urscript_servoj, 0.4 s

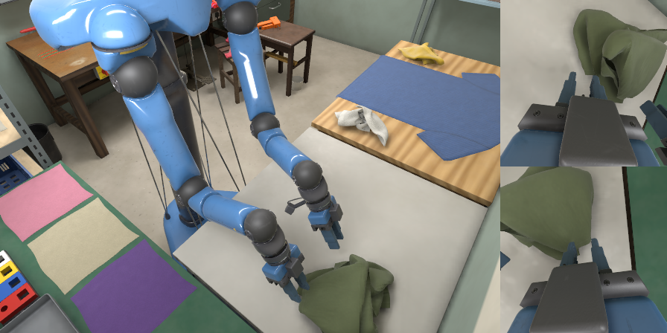R joints 9 19 101 4 -89 -7, 641 -287 234, 53 -1 -85, -2 -100 0, 30. L joints -34 34 77 -15 -82 45, 648 -101 233, 54 -6 -84, 16 -97 17, 29. Torso joints 610. Base. Camera 769 -619 1047, -44 54 -72, 80 60 -3
servoj([0.1583, 0.3402, 1.7628, 0.0784, -1.5497, -0.1198]) # right
rq_move(174) # right
servoj([-0.5960, 0.5884, 1.3469, -0.2602, -1.4238, 0.7779]) # left
rq_move(175) # left
set_torso([0.610])
set_base([0.000, 0.000, 0.0000])

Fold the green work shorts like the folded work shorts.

servoj([0.1685, 0.3732, 1.6604, 0.1111, -1.5033, -0.0903]) # right
servoj([-0.6115, 0.7294, 1.0696, -0.3187, -1.4255, 0.9940]) # left
